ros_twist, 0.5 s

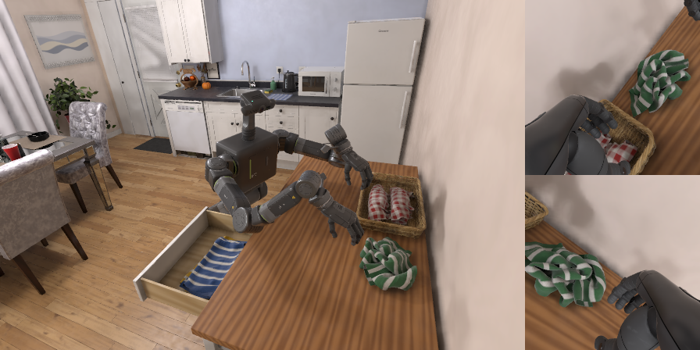R 675 -191 1032, 8 3 -100, 93 35 9, 47, tips 15 16 124, 21 78 125, 4 77 125, -13 78 122, -27 80 109. L 563 95 1054, 9 0 -100, -99 5 -9, 47, tips 15 -16 124, 21 -78 125, 4 -78 125, -12 -78 122, -27 -81 109. Base. Camera 1010 -882 1674, -63 62 -48, 72 69 -6

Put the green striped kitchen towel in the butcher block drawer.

right_twist: {linear: {x: 0.121, y: 0.027, z: -0.128}, angular: {x: -0.02, y: 0.02, z: 0.48}}
right_gripper: {position: 0.047}
right_thumb: {thumb_x: 0.000, thumb_y: 0.000, thumb_z: 0.000}
right_index: {index_x: 0.000, index_y: 0.000, index_z: 0.000}
right_middle: {middle_x: 0.000, middle_y: 0.000, middle_z: 0.000}
right_ring: {ring_x: 0.000, ring_y: 0.000, ring_z: 0.000}
right_little: {little_x: 0.000, little_y: 0.000, little_z: 0.000}
left_twist: {linear: {x: 0.000, y: 0.001, z: 0.001}, angular: {x: 0.00, y: 0.00, z: 0.00}}
left_gripper: {position: 0.047}
left_thumb: {thumb_x: 0.000, thumb_y: 0.000, thumb_z: 0.000}
left_index: {index_x: 0.000, index_y: 0.000, index_z: 0.000}
left_middle: {middle_x: 0.000, middle_y: 0.000, middle_z: 0.000}
left_ring: {ring_x: 0.000, ring_y: 0.000, ring_z: 0.000}
left_little: {little_x: 0.000, little_y: 0.000, little_z: 0.000}
cmd_vel: {linear: {x: 0.000, y: 0.000}, angular: {z: 0.000}}
